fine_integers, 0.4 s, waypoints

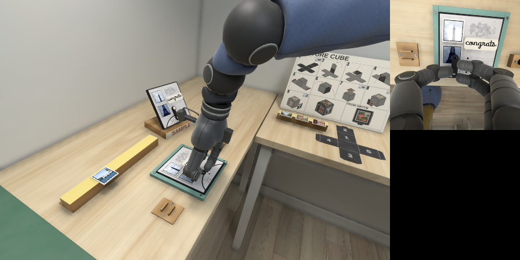R 554 -616 46, 11 -7 -99, -31 -95 3, 6, tips 0 -16 159, 15 13 161, -15 13 161. Base. Camera 517 -213 415, 12 -84 -52, -98 -18 7
55404,-61626,4607,30482,-4761,1822,620,0,-1583,15899,1517,1282,16071,-1517,1292,16059,0,0,0

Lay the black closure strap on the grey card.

54468,-64242,3007,30971,-4837,-44,0,0,-1059,15575,1517,827,15828,-1517,915,15848,4,1,3
